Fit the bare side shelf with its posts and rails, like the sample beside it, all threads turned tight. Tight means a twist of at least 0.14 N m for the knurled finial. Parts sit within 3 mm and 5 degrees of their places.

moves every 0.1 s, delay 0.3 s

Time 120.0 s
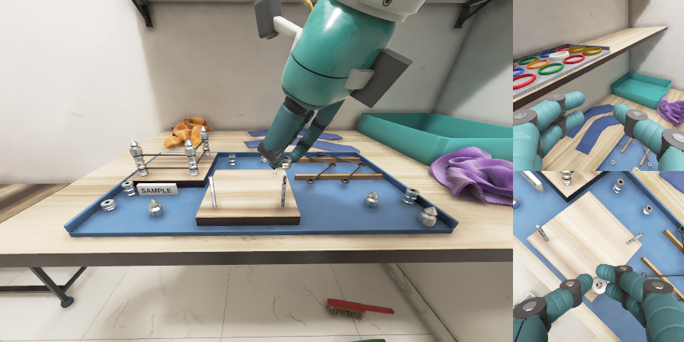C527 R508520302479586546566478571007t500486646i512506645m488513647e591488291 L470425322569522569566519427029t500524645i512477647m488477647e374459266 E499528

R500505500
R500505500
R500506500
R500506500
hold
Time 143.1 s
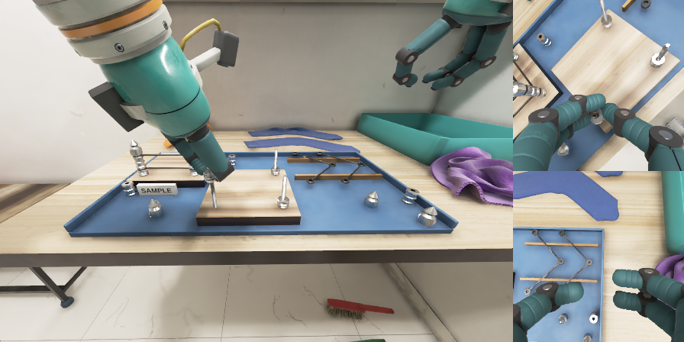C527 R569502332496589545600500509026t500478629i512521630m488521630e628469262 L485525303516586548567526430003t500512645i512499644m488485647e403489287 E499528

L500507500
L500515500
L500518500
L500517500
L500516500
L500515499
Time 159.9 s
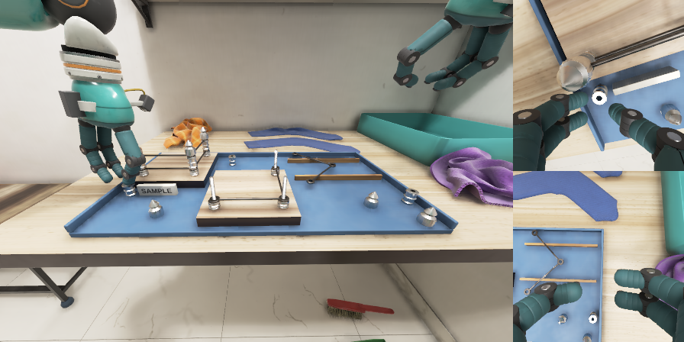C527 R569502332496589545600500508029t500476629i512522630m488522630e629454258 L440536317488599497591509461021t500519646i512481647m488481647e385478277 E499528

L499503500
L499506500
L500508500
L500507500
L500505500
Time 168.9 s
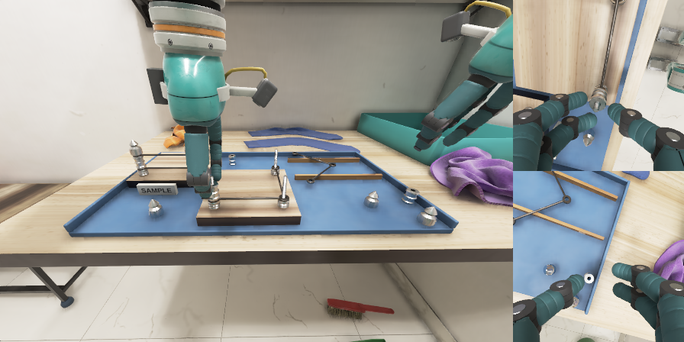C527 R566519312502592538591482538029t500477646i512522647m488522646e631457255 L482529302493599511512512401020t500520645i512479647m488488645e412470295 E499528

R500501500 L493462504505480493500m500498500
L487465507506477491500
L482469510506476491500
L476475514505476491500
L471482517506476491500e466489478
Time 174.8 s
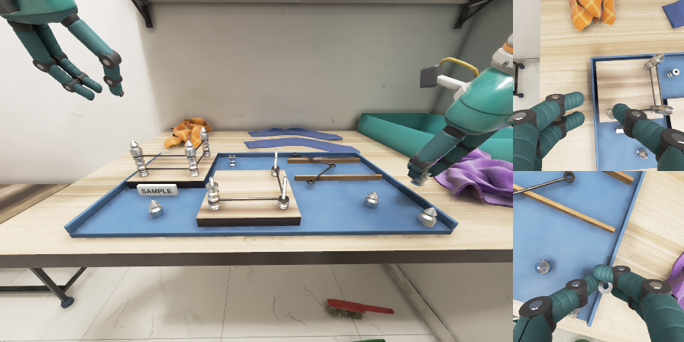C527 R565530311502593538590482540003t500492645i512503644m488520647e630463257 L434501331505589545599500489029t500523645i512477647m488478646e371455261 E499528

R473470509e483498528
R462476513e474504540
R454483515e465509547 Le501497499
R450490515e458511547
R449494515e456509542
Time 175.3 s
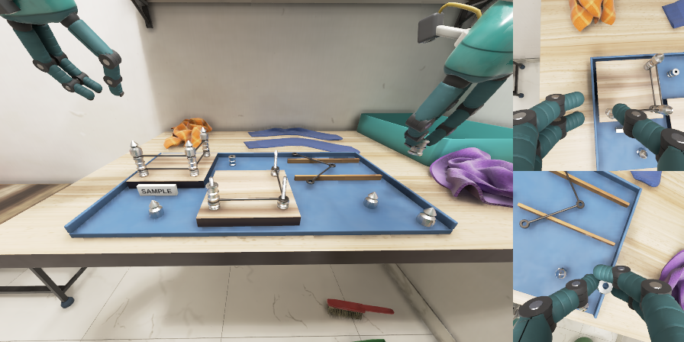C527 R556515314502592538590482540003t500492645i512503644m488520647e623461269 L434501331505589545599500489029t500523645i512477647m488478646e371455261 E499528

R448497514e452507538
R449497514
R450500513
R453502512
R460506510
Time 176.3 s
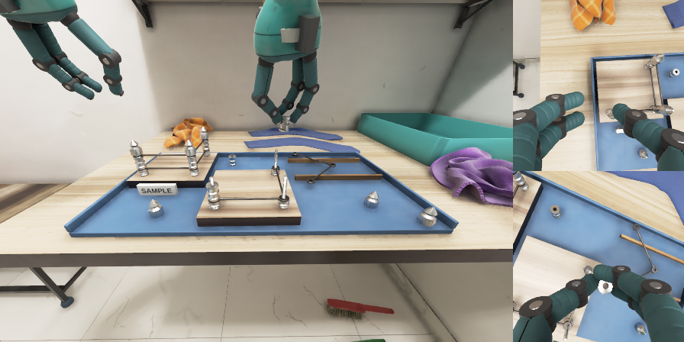C527 R508513328503593537590481540003t500492645i512503644m488520647e581467298 L434501331505589545599500489029t500523645i512477647m488478646e371454261 E499528

R500504500
hold
hold
hold
R501503501500500497500
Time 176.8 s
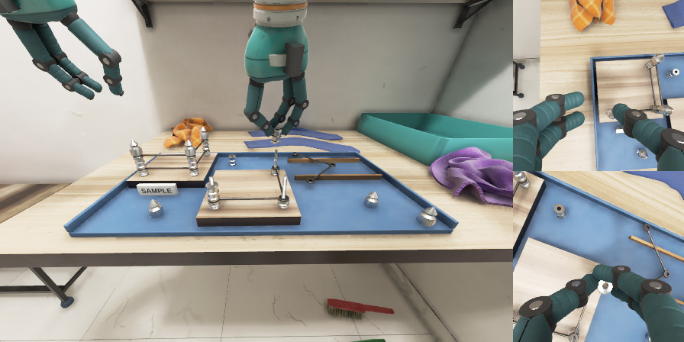C527 R507518328502593538590482540003t500492645i512503644m488520647e580470299 L434501331505589545599500489029t500523645i512477647m488478646e371454261 E499528

R501506502501500494500
R500507501501500495500
R499506500
R500506500
R500506500
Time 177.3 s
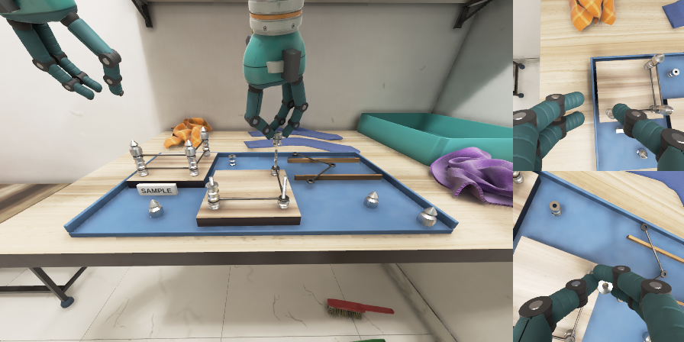C527 R507520329507592538589476540003t500492645i512503644m488520647e577470299 L434501331505589545599500489029t500523645i512477647m488478646e371454261 E499528

R500505500
R500505500
hold
hold
hold
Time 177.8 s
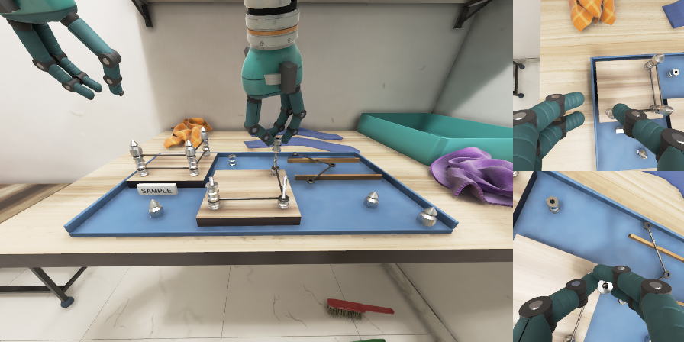C527 R507523329508592538589476540003t500492645i512503644m488520647e577471299 L434501331505589545599500489029t500523645i512477647m488478646e371454261 E499528

R500506500
R500513500
R500516500
R500514500
R500510500
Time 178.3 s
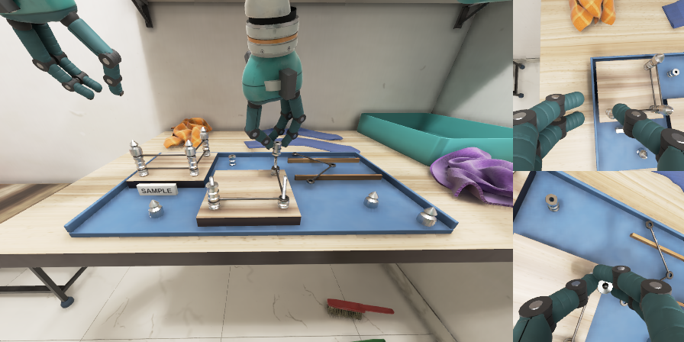C527 R507526329508592538589476540003t500492645i512503644m488520647e577474299 L434501331505589545599500489029t500523645i512477647m488478646e371454261 E499528

R500506500
R500503500
hold
hold
R500501500t500504498m500492497
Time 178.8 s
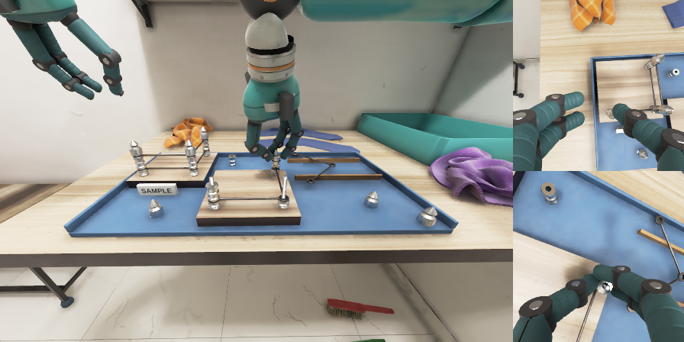C527 R507531329508592538589476540003t500492645i512503644m488520647e577476299 L434501331505589545599500489029t500523645i512477647m488478646e371454261 E499528

Rt500501499i500499500m500497499
Rt500499500i500501500m500501500
Rt500498500i500503500m500502500
R500500500t500497500i500504500m500503500
R500499500t500496500i500505500m500504500
R500493500t500487500i500515502m500509500
R500487500i500515502m500506500
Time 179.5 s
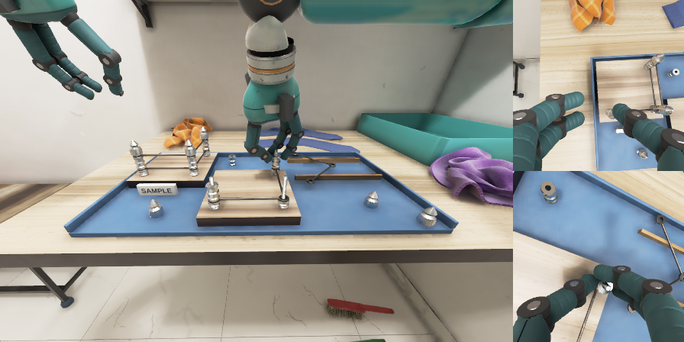C527 R507532329508592538589476540006t500490645i512504644m488522647e577476299 L434501331505589545599500489029t500523645i512477647m488478646e371454261 E499528

R499481501500499500500i500513502m500502500
R497477503501498501500m500497500
R488478511503496502500t500499500m500494499
R477482520504494502500i500502500m500495500
R468489528504493502500
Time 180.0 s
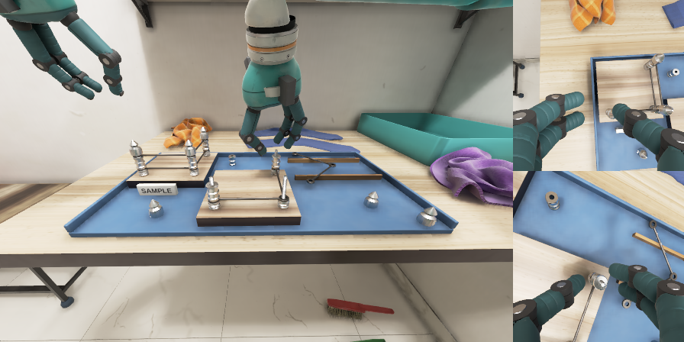C527 R506524329506592539588476541030t500477645i512520646m488527647e577472299 L434501331505589545599500489029t500523645i512477647m488478646e371454261 E499528

R464495532504494502500
R466501531504495502500
R470504527504495502500
R479510519504494502500
R487514512504494502500
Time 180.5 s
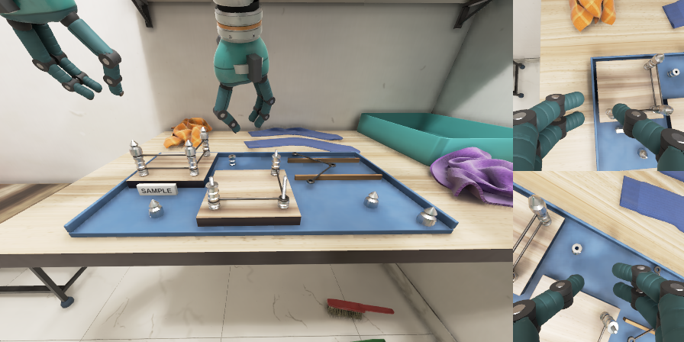C527 R492518343499589545584476548029t500476645i512522646m488523647e567469301 L434501331505589545599500489029t500523645i512477647m488478646e371454261 E499528

R494514506
R499510502
R500506500
hold
hold
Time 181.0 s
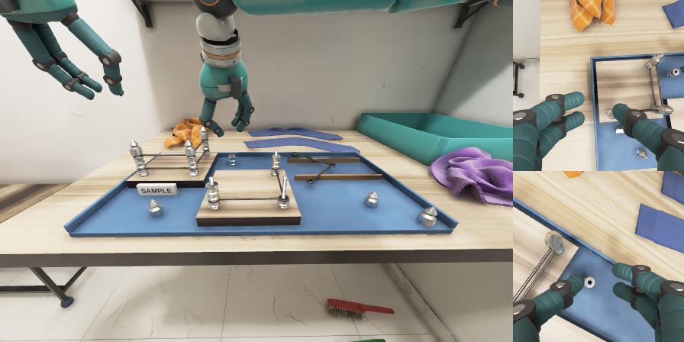C527 R483524350493587549581476554029t500476645i512522646m488523647e559473301 L434501331505589545599500489029t500523645i512477647m488478646e371454261 E499528

hold
R500512500
R500525500
R500529500
R499525500501500501500
R499518500
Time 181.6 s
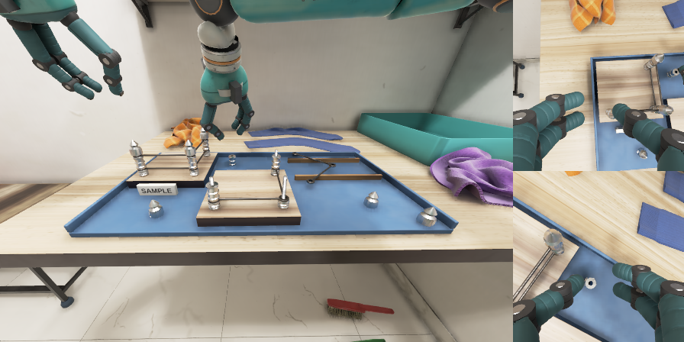C527 R483527350493587550581476553029t500476645i512522646m488523647e559474301 L434501331505589545599500489029t500523645i512477647m488478646e371454261 E499528

R500513500500500500500
R500509500
R500508500
R500505500
hold
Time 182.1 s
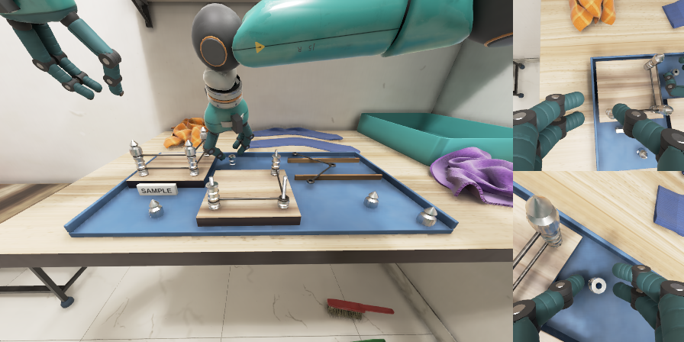C527 R483539350493586550581476553029t500476645i512522646m488523647e558480300 L434501331505589545599500489029t500523645i512477647m488478646e371454261 E499528

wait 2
Rt500505500i500496500m500495500
hold
Ri500496500m500494500
Rt500505500i500496500m500494500
Rt500505500i500496500m500494500
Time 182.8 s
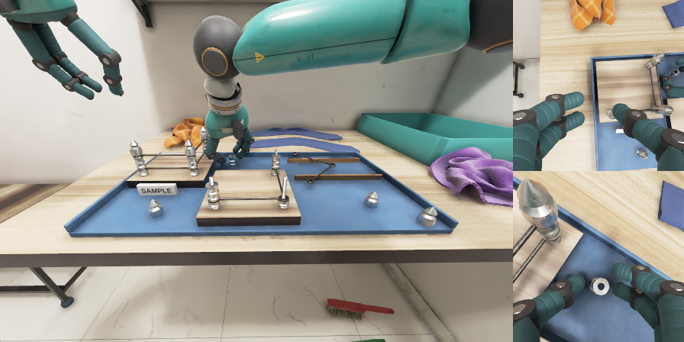C527 R483541350493586550581476553025t500478645i512521646m488521647e558481300 L434501331505589545599500489029t500523645i512477647m488478646e371454261 E499528

Ri500496500m500494500
Rt500505500i500496500m500494499
Rt500499500i500496500m500499499
Rt500499500i500496500
Ri500495500
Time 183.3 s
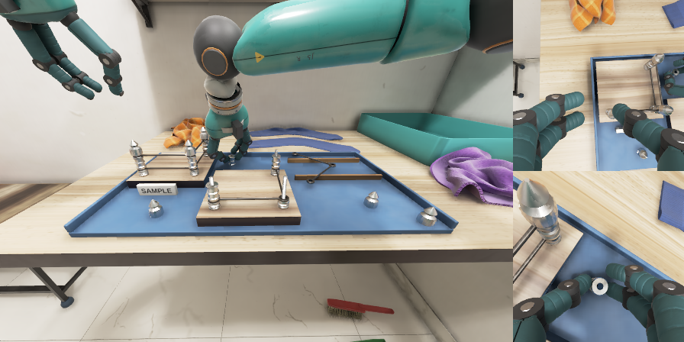C527 R483541350493586550581476553013t500484646i512515646m488514647e558481300 L434501331505589545599500489029t500523645i512477647m488478646e371454261 E499528

Ri500495500
Ri500495500
Ri500495500
Rt500502499i500500499
Rt500505498i500499499m500497499
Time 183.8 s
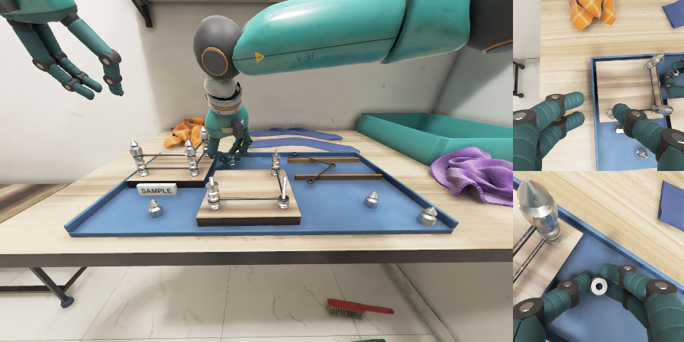C527 R483541350493586550581476553011t500483646i512509647m488514647e558481300 L434501331505589545599500489029t500523645i512477647m488478646e371454261 E499528

Rt500508497i500497498m500494498
Rt500509497i500495498m500493497
Rm500492497
R500497500m500491497
R500492500
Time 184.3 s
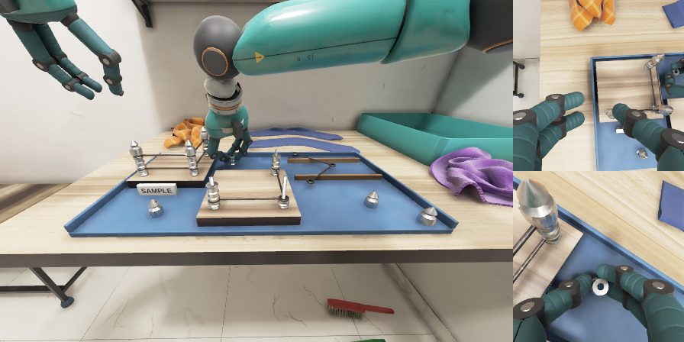C527 R483541350493586550581476553007t500486645i512505645m488514647e558481300 L434501331505589545599500489029t500523645i512477647m488478646e371454261 E499528

R500484500i500499500
R500478500
R500480500
R500490500
R500498500
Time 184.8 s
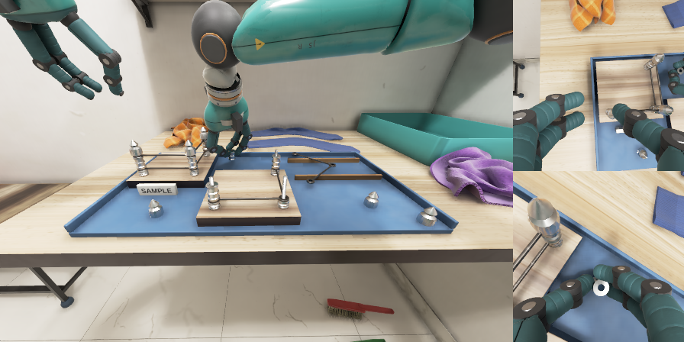C527 R483536350492586550581476553005t500487645i512503645m488514647e558480300 L434501331505589545599500489029t500523645i512477647m488478646e371454261 E499528

hold
hold
R500493500
R500486499
R501478497
R504473493
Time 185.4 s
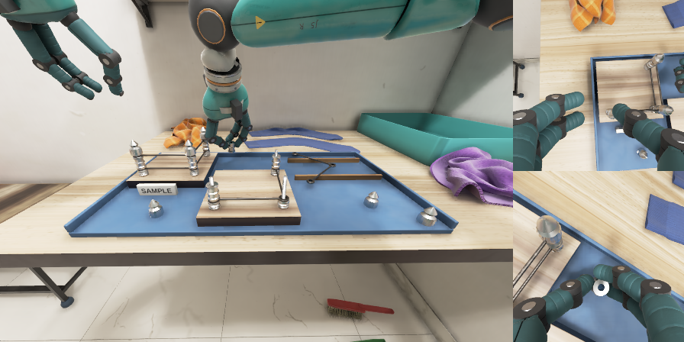C527 R483532350493586550581476553005t500487645i512503645m488514647e559477301 L434501331505589545599500489029t500523645i512477647m488478646e371454261 E499528

R509469484
R515469473
R520476463m500490496
R524484455
R526491452
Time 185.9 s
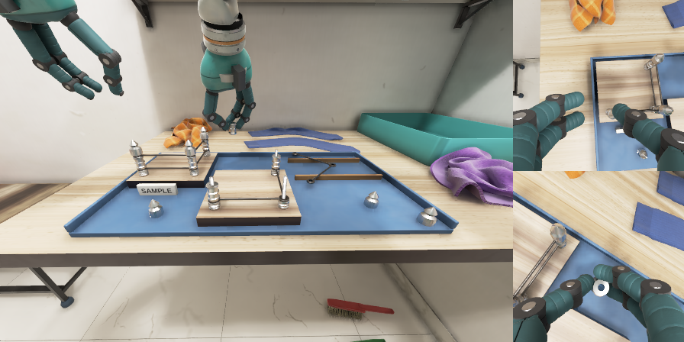C527 R486518345492586550581476553005t500487645i512503645m488514647e562470301 L434501331505589545599500489029t500523645i512477647m488478646e371454261 E499528

R526495451
R526499452
R525501453
R521506460
R517511468
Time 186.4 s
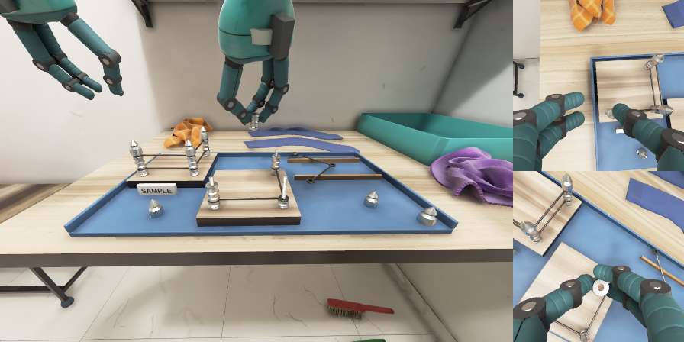C527 R499511320492586550581476553005t500487645i512503645m488514646e576466300 L434501331505589545599500489029t500523645i512477647m488478646e371454261 E499528

R510515481
R504515492
R501513497
R500509499
hold
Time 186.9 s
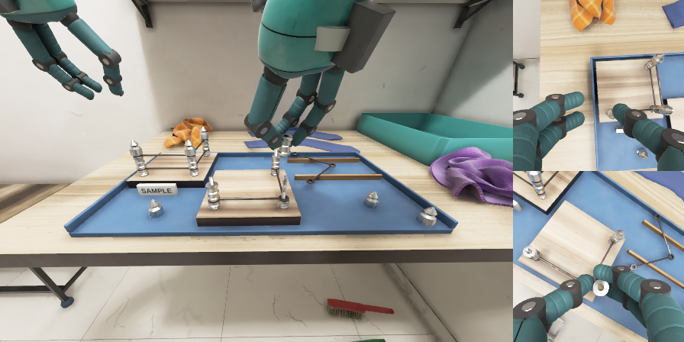C527 R508516303493586550581476553005t500487645i512503645m488514646e583469298 L434501331505589545599500489029t500523645i512477647m488478646e371454261 E499528

hold
R500501500
hold
hold
R501503500497500499500
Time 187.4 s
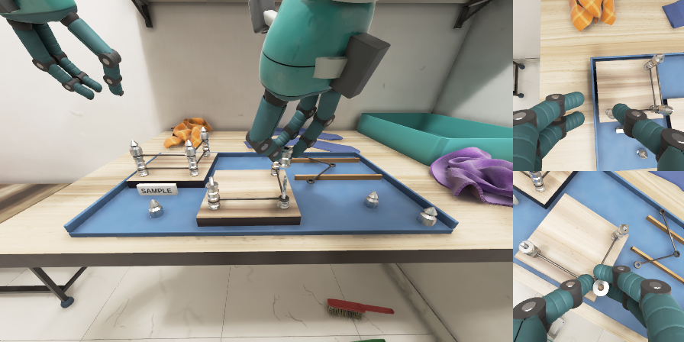C527 R508519303493586550581476553005t500487645i512503645m488514646e583471297 L434501331505589545599500489029t500523645i512477647m488478646e371454261 E499528

R501506500495500497500
R501507501496500498500
R500507500
R500506500
R500505500
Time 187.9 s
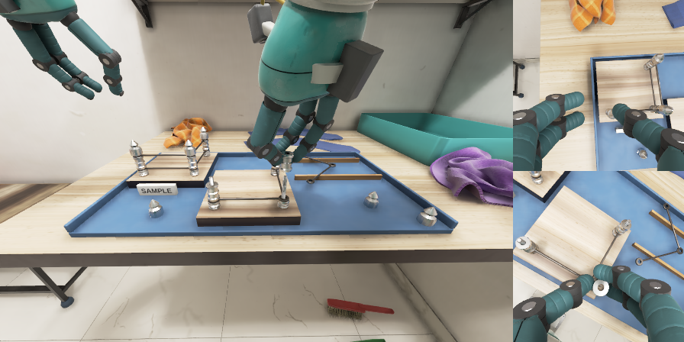C527 R509521303495589546580476554005t500487645i512503645m488514646e583472297 L434501331505589545599500489029t500523645i512477647m488478646e371454261 E499528

R500505500
R500505500t500505498i500498499m500490496
R500503500
hold
hold
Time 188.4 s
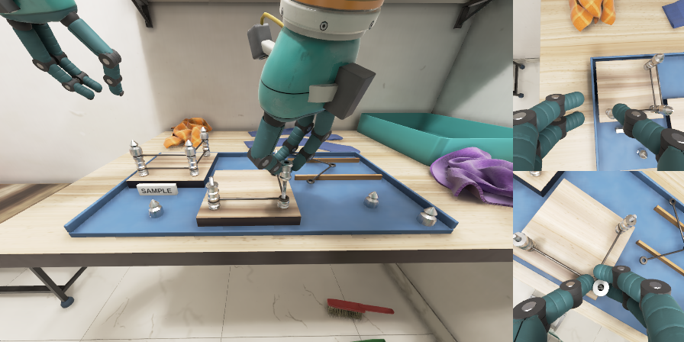C527 R509524303495589545580477555005t500487645i512503645m488514646e583474297 L434501331505589545599500489029t500523645i512477647m488478646e371454261 E499528

R500507500
R500514500
R500516500
R500513500
R500510500
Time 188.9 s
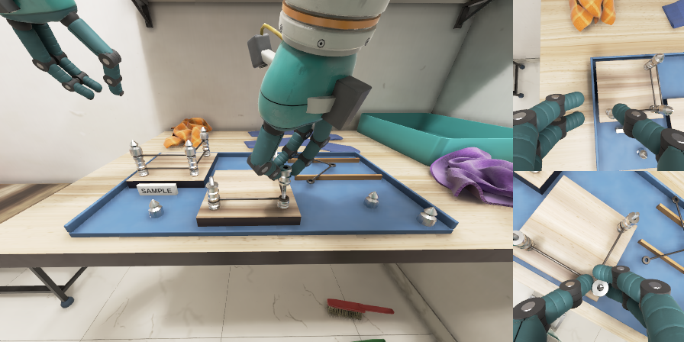C527 R509527303495589545581477555005t500486645i512502644m488513646e583475297 L434501331505589545599500489029t500523645i512477647m488478646e371454261 E499528

R500506500
R500503500
hold
hold
hold
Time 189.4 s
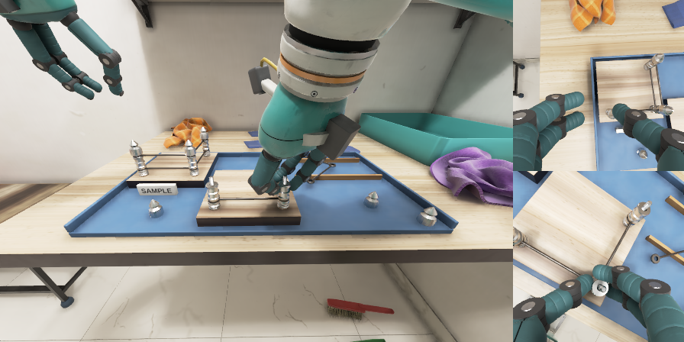C527 R509532303495589545581477555005t500486645i512502644m488513646e584479296 L434501331505589545599500489029t500523645i512477647m488478646e371454261 E499528

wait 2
R500501500t500505499i500499500m500492497
Rt500502500m500496499
Rt500499500i500501500m500501500
Rt500498500i500502500m500502500
Rt500497500i500504500m500503500
